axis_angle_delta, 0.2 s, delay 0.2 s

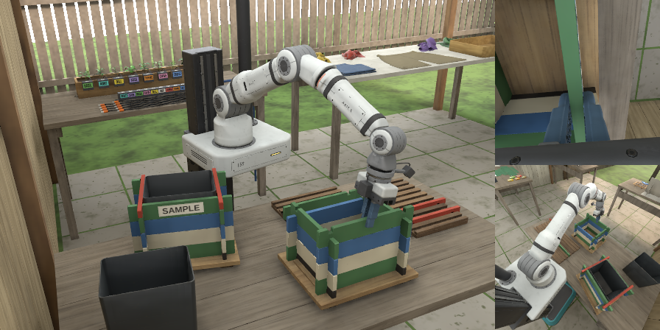R 751 -16 218, -4 -19 -98, 98 -18 0, 11. Base. Camera 1488 -856 880, -77 49 -41, 55 83 -3

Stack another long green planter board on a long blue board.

position: 0.1 0.0 0.0; rotation: 0.05 0.94 0.34 0.1; gripper: 2.3
base: 0.0 0.0 0.0
